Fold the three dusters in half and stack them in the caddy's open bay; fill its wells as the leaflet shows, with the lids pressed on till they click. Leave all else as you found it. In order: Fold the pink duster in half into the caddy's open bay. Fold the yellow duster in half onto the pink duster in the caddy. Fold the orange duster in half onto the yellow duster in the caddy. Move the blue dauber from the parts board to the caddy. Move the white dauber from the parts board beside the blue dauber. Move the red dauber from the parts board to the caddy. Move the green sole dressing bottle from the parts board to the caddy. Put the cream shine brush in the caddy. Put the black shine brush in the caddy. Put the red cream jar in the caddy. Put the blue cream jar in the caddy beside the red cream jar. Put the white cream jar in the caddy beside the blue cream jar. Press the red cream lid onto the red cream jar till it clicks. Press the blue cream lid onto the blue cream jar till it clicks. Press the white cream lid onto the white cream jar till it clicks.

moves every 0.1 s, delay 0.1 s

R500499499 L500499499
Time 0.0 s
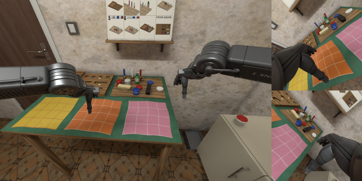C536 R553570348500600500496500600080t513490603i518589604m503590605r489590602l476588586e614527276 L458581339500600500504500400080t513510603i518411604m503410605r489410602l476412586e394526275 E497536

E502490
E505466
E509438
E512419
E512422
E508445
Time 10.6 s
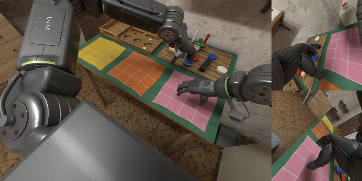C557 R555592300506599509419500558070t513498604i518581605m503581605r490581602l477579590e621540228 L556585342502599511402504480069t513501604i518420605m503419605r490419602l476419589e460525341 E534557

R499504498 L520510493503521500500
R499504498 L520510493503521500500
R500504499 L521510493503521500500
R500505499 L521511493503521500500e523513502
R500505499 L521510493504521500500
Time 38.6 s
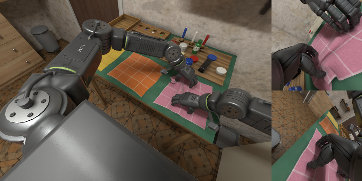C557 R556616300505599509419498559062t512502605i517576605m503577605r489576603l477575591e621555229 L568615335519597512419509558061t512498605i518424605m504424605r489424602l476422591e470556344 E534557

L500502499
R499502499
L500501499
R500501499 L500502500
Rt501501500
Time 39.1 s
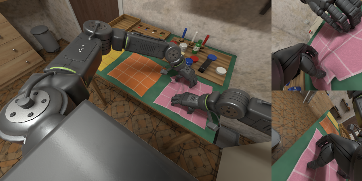C557 R555616300505599509419499559063t512501605i517576605m503577605r489576603l477575591e621556230 L568615335519597512419508558062t512498605i518424605m504424605r489424602l476422591e471556344 E534557

R500501500t501502500 L499501500t501500500
hold
hold
Rt501502500i501500501
hold
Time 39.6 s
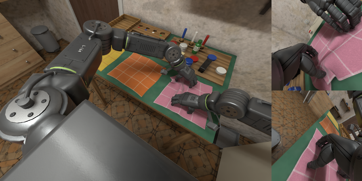C557 R556616301505599509419499559063t512501604i517577605m503577605r489576603l477575591e621556230 L568615335519598512419508558061t512498604i518424605m504424605r489424602l476422591e471556344 E534557

hold
L498501500
L496501501
Ri500501499 L493501504
R499501499500500499500 L490501506
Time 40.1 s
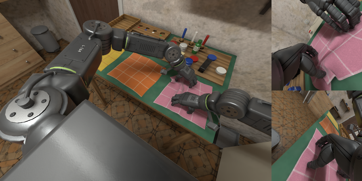C557 R556616301505599510419498559062t513502604i518576606m503577605r489576603l477575591e621556230 L568615336519597512419508558061t512497604i518424605m504424605r489424602l476422591e470556344 E534557

L489501507
L490501506500501499500t501505500
R499501500 L493502504t501506500
Lt501507500
Rt501501501 Lt502508499
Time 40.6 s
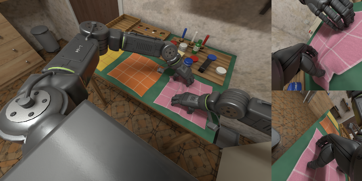C557 R556616301505599510419499559062t513502604i518577605m503577605r489576603l477576591e621555230 L565615338519597512419509559057t512493605i518424605m504424605r489424602l476422591e467557344 E534557

L498502501t502510499
Ri500500501 Lt502511499
Lt502511499
Lt502511499
Rm500499500r500498500l499501500
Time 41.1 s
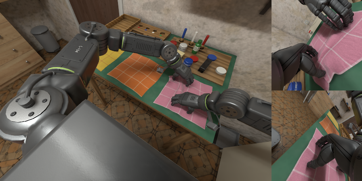C557 R556616301506599510419499558062t513502605i518577606m503577605r489576603l477576591e621555230 L565615338519597512419509559061t512497605i518424605m504424605r489424602l476422591e467557344 E534557

Rt500507500i500496500m500498500r500495500l499498500 Lt502509499
Rt500515500i500492500m500496500 L498501501
Rt501520499i500490500m500495500l500498500 L498497501499499500500t502507499
Rt501517499m500495500r500498500l500499500 L499492500
Rt501511499r500497500l500497500 L503487499
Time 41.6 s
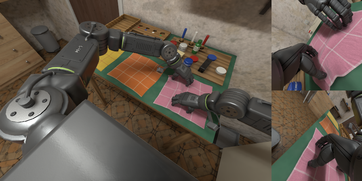C557 R556616301505599509419499559050t512510605i518572606m503573605r489572603l477574592e621555230 L564615338519597512419509558067t514504604i518424605m504424605r489424602l476422591e467557344 E534557

Rt501506499i500493499m500495499r500493500l500493500 L509485498501500501500t499496500
Rt500502499i500493499m500495499r500492500l500491500 L516489496501500502500t499494501
Rt500499500m500495500r500493500 L521494495502500503500t499494501
Rr500495500l500495500 L525497494502500503500t499496501
Rr500496500 L525499495503500503500
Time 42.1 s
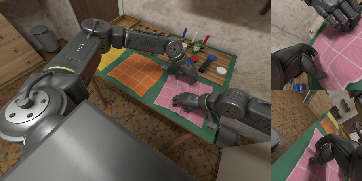C557 R555616301505599510419499559038t513516604i518568605m503566605r489563603l477564592e621555230 L570611337517598513419506558063t513500604i518424605m504424605r489424602l476422591e474555344 E534557

Rm500498500l500497500 L521504496502500503500
Rr500498500 L517510497502500502500e522502495
Rt500498500 L510513497e515504496
Rr500499500 L505512498e509502498
Rl500499500 Le504504499
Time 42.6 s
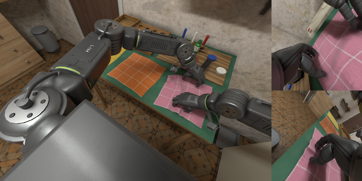C557 R555617301505599510419499559036t513517604i518567605m503564605r489559603l477561592e621556230 L577615336513598515419502558062t513498605i518424605m504424605r489424602l476422591e482556342 E534557

hold
Ri500497500
L499500500
hold
hold
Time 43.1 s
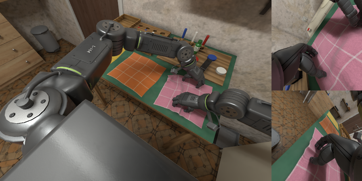C557 R555616301505599510419499558036t513516604i518567605m503564605r489559603l476560592e621556230 L577616336514598516419502558062t513498605i518424605m504424605r489424602l476422591e482556342 E534557

L500500499
L500501499
R500502499 L500502499
L500502500
L500502500
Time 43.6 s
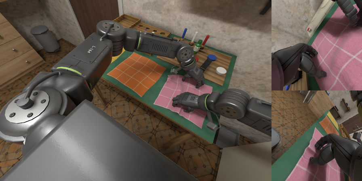C557 R555616301505599510419498558036t513516604i518567605m503564605r489559603l476560592e621556230 L578616336514598516419502558062t513498605i518424605m504424605r489424602l476422591e482556342 E534557

L500503500
hold
L500502500
R500503499 Lt500499499
hold
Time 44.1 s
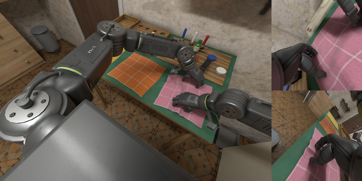C557 R556616301505599510419498559036t512516604i518567605m503564605r489559603l476560592e621556230 L578616336513598516419502558062t513498605i518424605m504424605r489424602l476422591e483556342 E534557

R500502499
Lt499499500
hold
hold
hold
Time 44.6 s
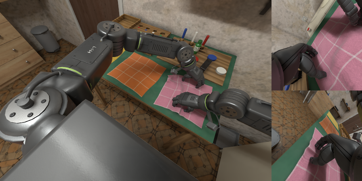C557 R555616301505599510419498559036t512516604i518566605m503564605r489559603l476560592e621556230 L578616336514598516419502558062t513499604i518423605m504424605r489424602l476422591e483556342 E534557

Rt500497500i500498500m500501500r500501500l500501500 Lt500495501i500502501m500501500r500505500l501505501
Rt500494501i500502501m500505501r500507500l501505501 Lt500489501i500505501m500502500r500506500l501506501
Rt500490500i500506500m500509500r500512500l500514500 Lt500484500i500508500m500504499l500505501
Rt500489500i500508500m500509500r500514500l500515499 Lt501478499i500511500m500505500
Rt501489500i500509500l500510499 Lt501479498i500511500
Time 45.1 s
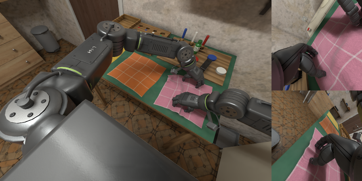C557 R556616301505599510419498559044t512512604i517567605m503570606r489567603l477569592e621556230 L578616336514598516419502558054t512493605i518427606m504426605r489429602l477428592e483556342 E534557

R500502499t501491500i500509500m500503500 Lt502485498i500509499m500505500r500504500l500504500
Rt501493500i500510500 Lt501494499i500509499m500506499r500508500l500507500
Rt501494500i501510500 L498503500t500501500m500506499r500509500l500509500
Ri501509500 Lt500503501m500504500r500507500
Lt500504501i500506500l500504500
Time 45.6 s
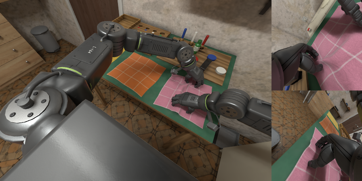C557 R556616301505599510419498558056t512505604i517574605m503574605r489574603l477576591e621556230 L578616336514598515419502558031t513476603i518432605m504434605r489436603l477434592e482556342 E534557

Ri501505499 Lt500504501r500503500
Ri501503499 Ll500502500
Rt500503500i499500500m500499500r500496500l500496500 Lt500504501
Rt501509500i499495501m500498500 Lt500505501
Rt501514500i499492501m500496500
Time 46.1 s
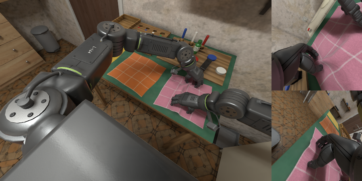C557 R556616301506599509419499559060t512504604i518579605m503574605r489573603l477573592e621556230 L578616336514598515419503558031t513478604i517432605m504436605r489441603l477439592e482557342 E534557

Lr500501500
Rt501511500r500499500l500499500 L498502501500500501500
Rt501507500i500496500r500498499l500498500 Ll500501500
Rt501505500m500499500r500497500
Rt501503500l500498500
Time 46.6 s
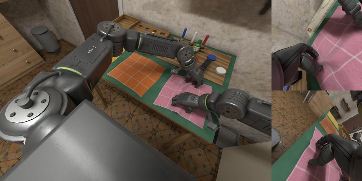C557 R556616301506599510419499559051t512509605i517575606m503570605r489569602l477570592e621556230 L578616336514598515419502558032t513479604i517432605m504436605r489442602l477440592e482556342 E534557

Ri500498500
Rt501502500m500501500r500501500l500501500 Lt500506500i500502500m500498500r500496500l500496500
Rt501500500m500502500r500503500l501501501 Lt500511500i500498500m500495500r500490500l500491500
Rt500498500r500505500l501503501 Lt500513500i500496500m500493500r500489500l501489500
Rm500502500 Lt500512500i500496500r500489500l500489500
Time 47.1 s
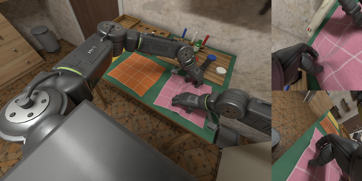C557 R556616301506599510419499559051t512508605i517574605m503571605r489569603l477571592e621556230 L578616336514598515419502558040t513484604i517432605m504433605r489436603l476434592e482556342 E534557

Ri501498500l500503499 Lt500510500i500496500
Rt501499500i501498500 Lt500509500i501496500
Rt501499500 Li501495500
Lt501505500l500499500
Rt501499500i501498500 Ll501500500
